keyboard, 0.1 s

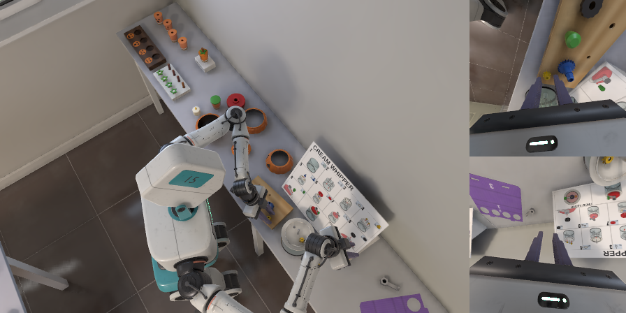R 295 1387 333, 56 82 13, -22 0 97, 26. L 18 1612 533, 39 91 -16, 38 0 93, 32. Base. Camera 2479, -7 89 46, 100 8 0

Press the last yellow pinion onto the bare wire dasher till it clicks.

L> x32
